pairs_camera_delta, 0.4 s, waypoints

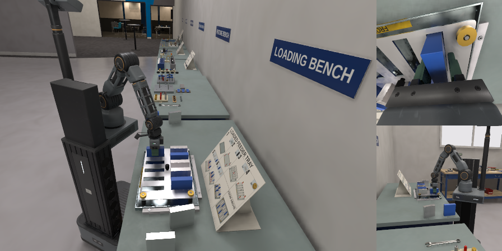R -191 151 1187, -4 88 47, -10 -48 87, 37. Base. Camera 779, 4 -88 -47

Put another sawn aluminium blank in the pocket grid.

position x=+0 y=-6 z=-3 rotation rx=+0.0 ry=+0.0 rz=-0.1 grip=+2 | base forward=+0 left=+0 turn_left=+0.0
